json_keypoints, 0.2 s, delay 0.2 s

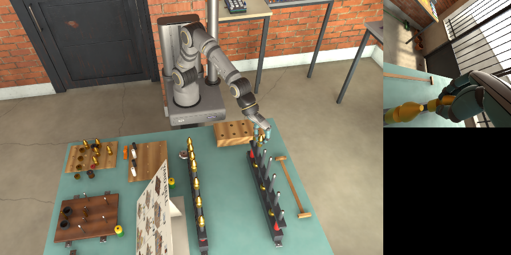R 519 246 215, 24 -9 -97, 75 65 13, 7, tips 12 29 104, 20 49 105, 5 49 105. Base. Camera 1213 -54 1070, -68 4 -73, 11 99 -5
{"arm": {"points": [490.2, 256.6, 330.6, 508.9, 237.4, 212.8, 529.1, 255.2, 216.3], "thumb": [11.6, 29.1, 104.3], "index": [19.7, 48.9, 105.1], "middle": [5.0, 48.7, 104.9]}, "base": [0.0, 0.0, 0.000]}

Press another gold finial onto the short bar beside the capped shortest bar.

{"arm": {"points": [490.6, 257.8, 342.1, 511.4, 240.8, 224.7, 526.3, 253.9, 227.2], "thumb": [13.1, 34.9, 102.5], "index": [19.4, 45.4, 104.1], "middle": [5.1, 45.7, 104.1]}}
